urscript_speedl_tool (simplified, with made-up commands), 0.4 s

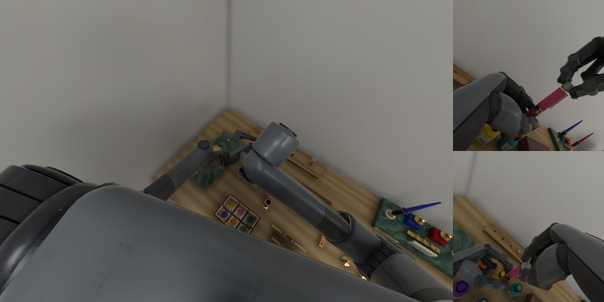R 147 496 294, 1 100 1, 53 -1 85, 10, tips 16 33 124, 25 60 125, 6 60 125, -14 43 56. L 145 586 296, 87 1 -50, -50 1 -87, 8, tips 17 -34 124, 25 -59 125, 6 -59 124, -14 -42 56. Base. Head 20 60. Camera 729, 0 87 50, 100 0 0

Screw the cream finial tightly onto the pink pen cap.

right: speedl(in_tool([-0.004, 0.001, 0.002, 0.01, 0.00, -1.29]), a=5)
right: rq_move(189)
right: set_thumb([0.000, -0.018, 0.001])
right: set_index([0.003, 0.019, 0.000])
right: set_middle([0.000, 0.018, 0.000])
right: set_ring([0.000, -0.008, 0.017])
left: speedl(in_tool([0.000, 0.000, 0.000, 0.00, 0.00, 0.00]), a=5)
left: rq_move(255)
left: set_thumb([0.000, 0.000, 0.000])
left: set_index([0.000, 0.000, 0.000])
left: set_middle([0.000, 0.000, 0.000])
left: set_ring([0.000, 0.000, 0.000])
set_base([0.000, 0.000, 0.000])
set_head([0.00, 0.00])
